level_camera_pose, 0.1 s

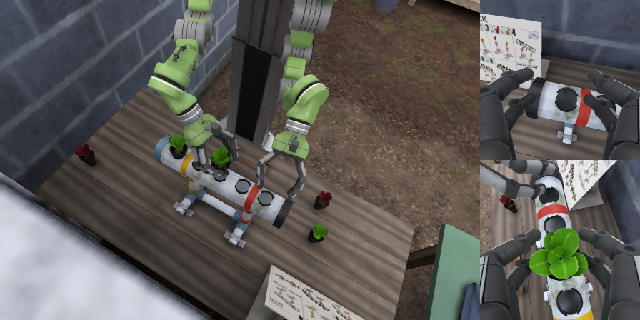R 9 662 358, 53 74 -41, -63 2 -78, 44, tips 19 -30 146, 18 30 146, -18 31 147, -18 -31 147. L 150 661 292, -25 62 -74, -95 0 33, 65, tips 18 41 146, 18 -41 146, -18 -40 146, -18 41 146. Base. Camera 1825, 7 87 49, 100 -8 0
R502665340553574459437502422044t500500500i500500500m500500500r500500500 L537665323475562426405500533065t500500500i500500500m500500500r500500500 B500500500

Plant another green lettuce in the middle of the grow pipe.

R502668339553574459437502422045m500491498r500508498 L538665323475562426405500533066t500501500i500499500
